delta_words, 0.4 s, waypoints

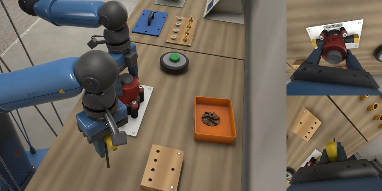R -77 552 400, 0 100 0, -79 0 -61, 22. L -44 603 677, 13 99 -9, 55 0 83, 73. Base. Camera 711, 1 70 72, 100 -2 0

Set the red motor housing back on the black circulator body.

R right 0 close 22 L left 1 down 2 open 21 B500500500
